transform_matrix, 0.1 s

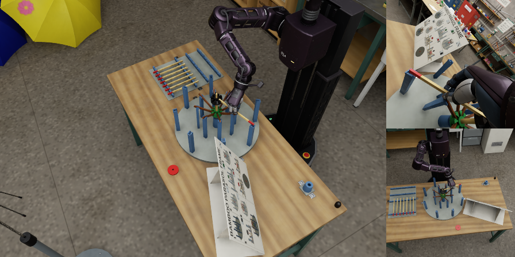R 466 67 199, -3 2 -100, 93 36 -2, 3, tips 13 32 105, 20 48 105, 5 47 106, -8 35 51, -18 34 46. Base. Camera 1045 763 1310, -26 -52 -81, -85 52 -6
matrix: -0.360 0.932 -0.033 0.466 0.932 0.361 0.023 0.067 0.033 -0.023 -0.999 0.199; gripper: 0.003; thumb: 0.013 0.032 0.105; index: 0.020 0.048 0.105; middle: 0.005 0.047 0.106; ring: -0.008 0.035 0.051; little: -0.018 0.034 0.046
base: 0.000 0.000 0.000

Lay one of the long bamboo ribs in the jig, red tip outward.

matrix: -0.361 0.932 -0.034 0.466 0.932 0.361 0.022 0.067 0.033 -0.023 -0.999 0.194; gripper: 0.000; thumb: 0.013 0.037 0.103; index: 0.020 0.045 0.105; middle: 0.005 0.045 0.105
